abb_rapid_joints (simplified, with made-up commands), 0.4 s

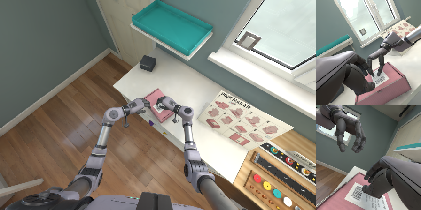R joints 10 -6 61 -105 56 92, 507 33 891, 16 59 -79, 53 63 57, 14, tips 15 32 124, 22 60 125, 5 61 126, -12 61 122, -31 62 109. L joints -5 14 99 -111 57 122, 441 110 959, 21 -40 -89, -63 64 -44, 26, tips 15 -26 124, 22 -67 125, 5 -67 125, -13 -68 122, -33 -68 109. Torso joints 637. Base. Head 7 69. Camera 215 7 1644, 36 4 -93, 12 -99 0
T_ROB_R: MoveAbsJ [10.3,-6.4,61.4,-105.0,56.1,92.0], v10, fine, tool0;
T_ROB_R: g_MoveTo 13.9;
T_ROB_R: Set_thumb [14.5,31.6,124.3];
T_ROB_R: Set_index [21.6,60.4,125.2];
T_ROB_R: Set_middle [5.0,60.6,125.8];
T_ROB_R: Set_ring [-12.0,60.8,121.5];
T_ROB_R: Set_little [-31.2,62.1,109.2];
T_ROB_L: MoveAbsJ [-5.2,14.0,99.0,-111.2,57.0,122.0], v10, fine, tool0;
T_ROB_L: g_MoveTo 26.0;
T_ROB_L: Set_thumb [14.9,-26.3,124.3];
T_ROB_L: Set_index [22.3,-67.3,125.3];
T_ROB_L: Set_middle [5.0,-67.3,125.1];
T_ROB_L: Set_ring [-12.6,-67.8,121.9];
T_ROB_L: Set_little [-32.5,-68.3,109.4];
Set_torso [637.1];
Set_base [0.0,0.0,0.0];
Set_head [6.9,68.8];

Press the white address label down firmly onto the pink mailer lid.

T_ROB_R: MoveAbsJ [9.2,-7.7,58.8,-103.7,54.6,87.6], v80, fine, tool0;
T_ROB_R: g_MoveTo 12.8;
T_ROB_R: Set_thumb [14.8,33.2,124.2];
T_ROB_R: Set_index [21.4,60.6,125.2];
T_ROB_R: Set_middle [5.0,60.1,124.9];
T_ROB_R: Set_ring [-12.4,60.7,121.6];
T_ROB_R: Set_little [-31.2,62.0,109.2];
T_ROB_L: g_MoveTo 26.1;
T_ROB_L: Set_thumb [14.9,-25.8,124.3];
T_ROB_L: Set_index [22.1,-66.9,125.3];
T_ROB_L: Set_middle [5.0,-66.7,124.9];
T_ROB_L: Set_ring [-12.9,-67.3,121.9];
T_ROB_L: Set_little [-32.3,-68.2,109.4];
Set_base [-0.1,0.0,0.0];
